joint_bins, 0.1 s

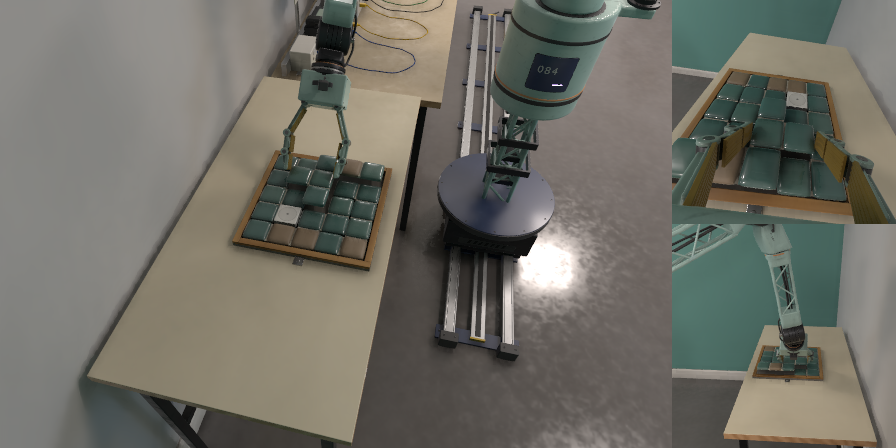R joints 58 59 109 111 39 15, 647 -617 65, 70 -1 -72, -1 -100 1, 120. Torso joints 237. Base. Camera 1504 -342 915, -62 -15 -77, -23 97 -1

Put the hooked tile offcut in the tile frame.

128 128 128 129 128 127 155 128 128 128 128
